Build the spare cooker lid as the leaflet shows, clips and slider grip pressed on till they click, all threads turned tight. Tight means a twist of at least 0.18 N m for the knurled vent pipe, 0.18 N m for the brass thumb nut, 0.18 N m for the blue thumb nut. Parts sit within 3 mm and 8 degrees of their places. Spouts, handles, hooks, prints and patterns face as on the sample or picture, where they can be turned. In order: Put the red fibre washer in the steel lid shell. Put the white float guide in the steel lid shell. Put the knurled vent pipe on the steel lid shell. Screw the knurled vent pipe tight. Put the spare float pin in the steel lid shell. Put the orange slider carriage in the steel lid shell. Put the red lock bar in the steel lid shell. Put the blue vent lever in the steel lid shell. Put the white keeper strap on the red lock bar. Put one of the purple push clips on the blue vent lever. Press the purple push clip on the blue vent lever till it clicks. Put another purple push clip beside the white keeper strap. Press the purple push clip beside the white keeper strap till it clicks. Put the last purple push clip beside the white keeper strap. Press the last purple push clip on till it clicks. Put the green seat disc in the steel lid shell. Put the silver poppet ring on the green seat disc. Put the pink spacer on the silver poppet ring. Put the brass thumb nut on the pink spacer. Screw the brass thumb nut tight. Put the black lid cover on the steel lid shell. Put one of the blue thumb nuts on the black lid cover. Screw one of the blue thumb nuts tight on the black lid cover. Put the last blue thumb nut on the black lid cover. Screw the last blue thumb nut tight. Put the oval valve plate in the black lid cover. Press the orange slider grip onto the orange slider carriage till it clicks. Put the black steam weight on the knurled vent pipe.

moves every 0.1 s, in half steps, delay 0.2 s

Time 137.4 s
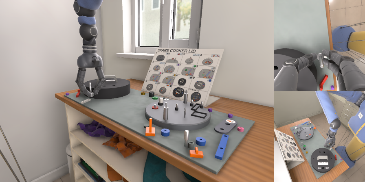C516 R451555440497600498420496440013t500481676i515517678m485517678e508409369

R579492461499420499500e507474441
R577490462499422499500e504474444
R576490464500424500500e501476446
R575492465500422497500e501478449
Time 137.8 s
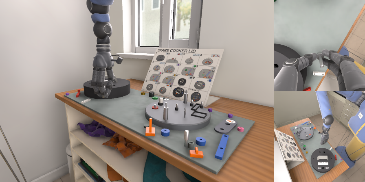C516 R469553431498600496468496406013t500481676i515517678m485517678e509403356

R575492465500422497500e500480453
R576490464499424499500e500480450
R576490464499424499500e498482452
R576490464500424500500e497482453
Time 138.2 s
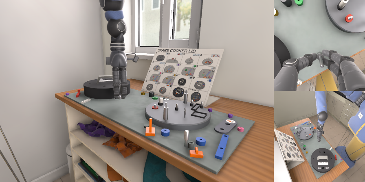C516 R486552423501600497525496403013t500481676i515517678m485517678e509398345

R575492462500424500500e497484453
R576492464500424497500e501492452
R572494465500424497500e514518440
R567496466499430499500e516526441
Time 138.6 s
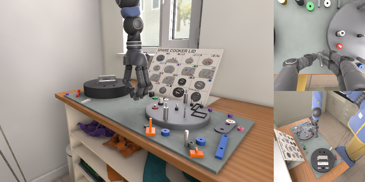C516 R503551415502600498573497432013t500481676i515517678m485517678e509393334

R550502474499450499500e517532454
R530506485499470499500e519540465
R511506495499486499500e519540476
R500506500e516536485
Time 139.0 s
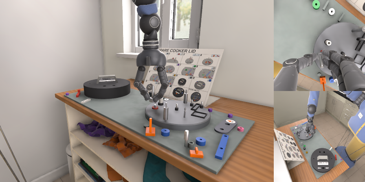C516 R517551407503600499597497474013t500481676i515517678m485517678e511397322

Re513528488
R497500503
Re506516492
hold
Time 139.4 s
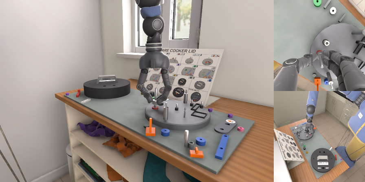C516 R519553407504600499598496480013t500481676i515517678m485517678e514404318

hold
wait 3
R497496500
hold
hold
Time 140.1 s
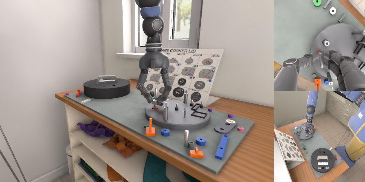C516 R519553407504600499598496480013t500481676i515517678m485517678e515404318

hold
Re506516492
R496500501
Re510528485
R497500500e512532483
R496502498e510528488
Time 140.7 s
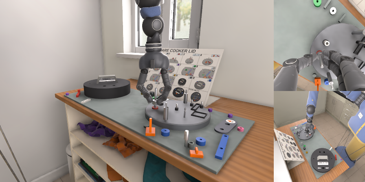C516 R519553407504600499598496480013t500481676i515517678m485517678e515406317

R497502500e506514494
R497502500e503508497
R497502503
R497504503
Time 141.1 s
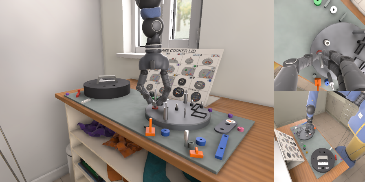C516 R519554406504600499598496480013t500481676i515517678m485517678e517410315

R499504501
R497502500
R497496500
hold
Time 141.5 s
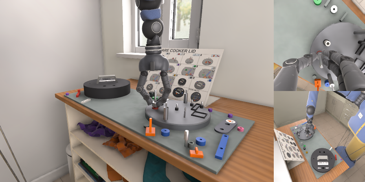C516 R519555406504600499598496480013t500481677i515517678m485517678e517411315

hold
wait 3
R499498501500522500500
R499498501500550500500
R500498503503576503500
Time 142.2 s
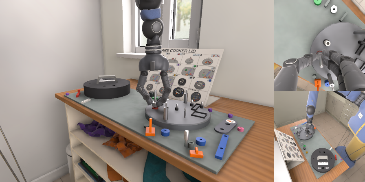C516 R519555406504600499598496480013t500481677i515517678m485517678e517411315

R501498501504594504500e509530478
R503498500506600503500
R500498500506600503500
R500496500506600503500e508534468
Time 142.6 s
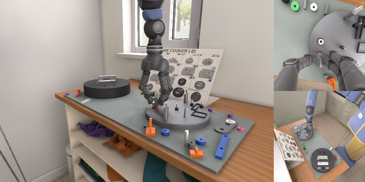C516 R520555407501600499575498434013t500481677i515517678m485517678e518415313

R499498499507598502500
R497498500506596500500e505528470
R497498500504594499500
R499498501501594499500e504520493
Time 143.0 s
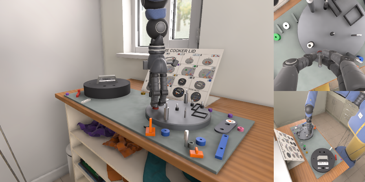C516 R520555407500600503510503401013t500481677i515517678m485516678e520422306

R497498500500596500500
R497498500500596500500e506520500
R497498500500596500500
R497498500500596500500e504514504
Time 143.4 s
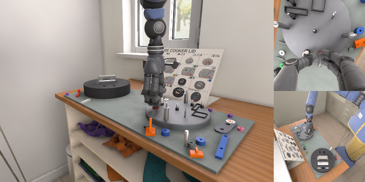C516 R520555406503600503443504418013t500481677i515516678m485516678e520426305

R497498500500596503500
R497498500500600508500
R499498499501604513500e505530487
R500498497502606514500
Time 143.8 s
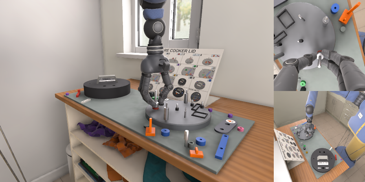C516 R521555406504600501403504477013t500481677i515516678m485516678e521429305

R500498497505604514500
R497498497508602514500e497538448
R496498496511600512500
R494498497513596507500
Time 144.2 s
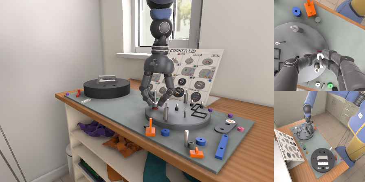C516 R521555406494600503415494552013t500481677i515517678m485516678e522436300

R493500498511596506500i500491497m500493498e492538439
R494500500510594505500
R493498501507590502500e494518470
R491500503504586499500
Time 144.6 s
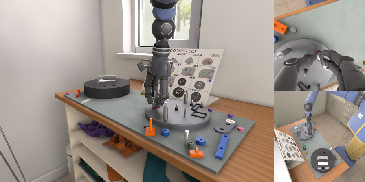C516 R520555405495599516472483595013t500482676i515517678m485517678e520444287

R493498504501586499500
R493498504500584500500e506506521
R496500504500584500500e508498531
R496500504500584500500
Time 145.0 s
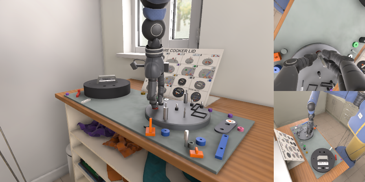C516 R519555405507598519536480591012t500482676i515516678m485516678e520447285

R496500504500576500500
R497500503499546499500
R497498500499516499500
hold
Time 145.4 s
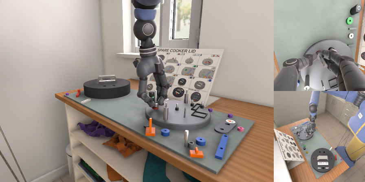C516 R519555406516598512582480554012t500482676i515516678m485516678e522446293

hold
R499500501500492500500t500506498i500494497m500496498e499492496
R499500501500482500500t500502499i500498499m500499499e496478493
R500496500500470500500t500499500i500501500m500501500e493472484
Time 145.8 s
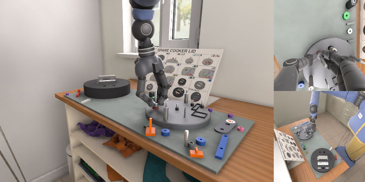C516 R519555406517598510585480548012t500482676i515517678m485516678e522446295

R500494500500456500500t500498500i500502500m500503500
R501492501500438500500t500497500i500503500m500504500e491494464
R503494497500424500500t500497500i500504500m500504500
R501492499500416500500
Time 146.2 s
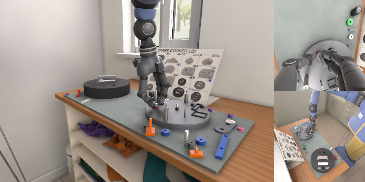C516 R519554406514598514573480565015t500480677i515518678m485517678e521441292

R503492500500414500500e494500473
R501492501500414500500i500501500m500501500e495492486
R503492503496412498500e500488506
R500496503492408497500e505482531
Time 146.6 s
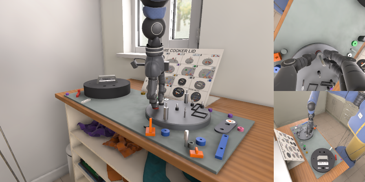C516 R520554405504598519523480595021t500477677i515521678m485521678e519440286

R500496506489404497500
R500498506489404494500
R498498504489402491500e505466564
R497496503489400488500
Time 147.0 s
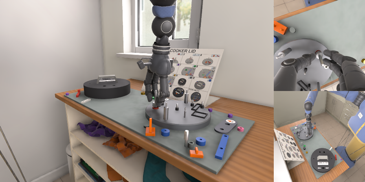C516 R521553406493599514457485589022t500477677i515522678m485521678e520436291

R497494503491398484500e500460558
R496496504493398484500
R496496504498398486500e495468527
R496498501500400489500e497490508
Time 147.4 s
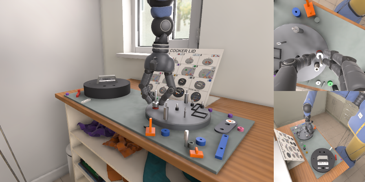C516 R521553406496600502407496536022t500477677i515522678m485521678e521428304

R496496501500406492500
R497498500500408494500
R496498501500408497500
R497498503500406500500
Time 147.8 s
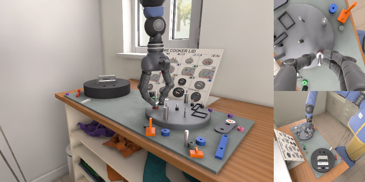C516 R521553407504600501407504464022t500477677i515522678m485521678e520423307

R497496503500406500500e496488496
R496496501500406500500
R496496501500406500500e494482506
R496498501497404500500
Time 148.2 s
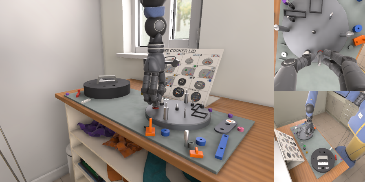C516 R521553407503600504452505412022t500477677i515522678m485521678e519421306

R497496503493402498500
R496498504490400495500
R493498504489398494500e492466552
R493500501486396491500
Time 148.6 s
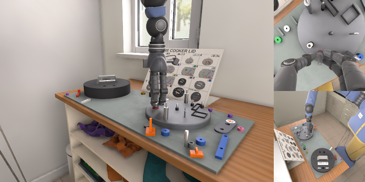C516 R520553407500600502522502403022t500477677i515522678m485521678e518416309

R493500501488394487500
R493504498492394486500e489474527
R494506494495396486500
R493506496497420489500
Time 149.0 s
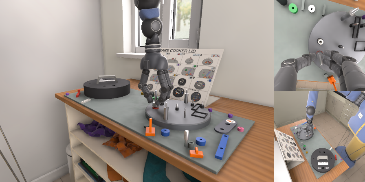C516 R520554407507600496584492447022t500477677i515522678m485521678e516408320

R497502500500462494500
R499498501
hold
hold
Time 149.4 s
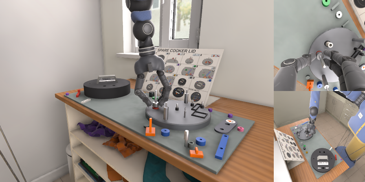C516 R519555407516599501599484500022t500477677i515522678m485521678e514405320

R497496503500524503500t500505500i500495500m500496500e514536489
R499496501500550506500
R501500501503578511500t500505500i500495500m500496500
R501498504505598514500t500499500i500494500m500495500
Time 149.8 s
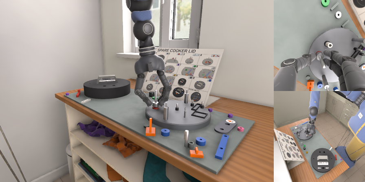C516 R519555407515599500599485494021t500478677i515521678m485521678e515407319

R503498503508608514500t500503499i500498499m500499500
R503498500511610512500t500506497i500496498m500496498
R499498499511606509500t500511496i500495498m500495498e510542452
R499498499511602506500t500512496i500494498m500493498
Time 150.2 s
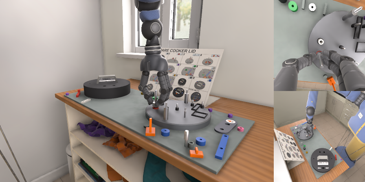C516 R520555407504600497573495432016t500479677i515516679m485518678e518415316

R497498500510598502500t500511496m500494498
R497498500506596500500e505530470
R497498500503596500500
R499498501501596499500e504522496
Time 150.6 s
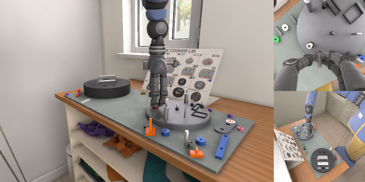C516 R520555407500600503505503400013t500481676i515516678m485517678e520423306

R499498501500596500500
R497498500500594500500e503510503
R497498500500590500500e501500507
R497498500500588500500e501500510
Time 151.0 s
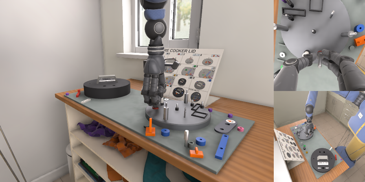C516 R521555407503600503438504421013t500481676i515516678m485517678e521427305

R497498500498592504500
R497498500500598508500
R500498500500600511500e506532483
R499498499502602514500
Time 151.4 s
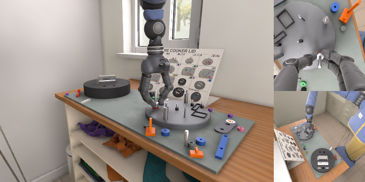C516 R521555407503600501402503478013t500481676i515516678m485517678e521428306

R499498499507604513500e501538458
R497498497508602512500
R497498497510598510500e496540438
R497500497511596509500
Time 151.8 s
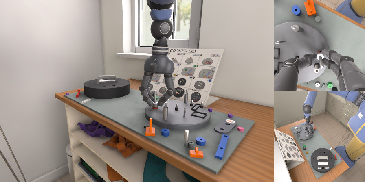C516 R521555406494600504415493552013t500482676i515516678m485518678e522435301

R496498498513596507500e490534437
R493498498511594503500
R493498501507590499500
R493498501504588499500t500507498i500492497m500492497e499516490
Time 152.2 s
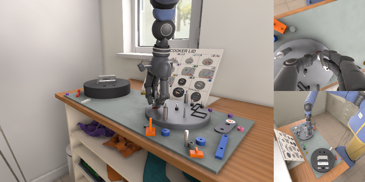C516 R520555406495599516471484594013t500482676i515517678m485518678e520442288

R493500501503586500500
R493498501501584501500e504502518
R493498504500584500500
R493498504500584500500
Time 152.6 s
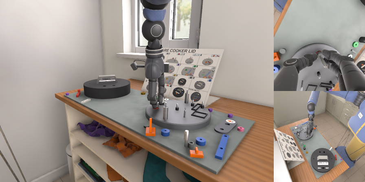C516 R520555406507598518536480591012t500483676i515517678m485518678e520445286

R496498504500580500500e509496544
R497498503500554500500
hold
hold
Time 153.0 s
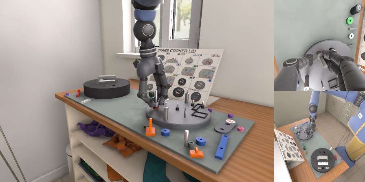C516 R519555406516598511582480554012t500482676i515517678m485518678e522444295

hold
R497498500500492500500t500504499i500496499m500496499e499498496
R499498501500484500500t500501500i500499500m500499500e496482493
R499496501500470500500t500499500i500501500m500501500e493472487
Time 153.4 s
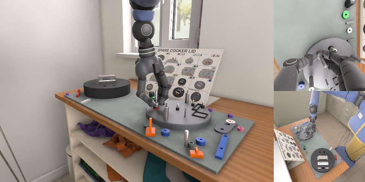C516 R519555406517598510586480546012t500482676i515517678m485517678e522444296

R500492500500456500500t500497500i500503500m500503500
R503492500500438500500t500496500i500504500m500504500
R503494500500424500500i500503500e491502459
R501492499500418500500m500501500
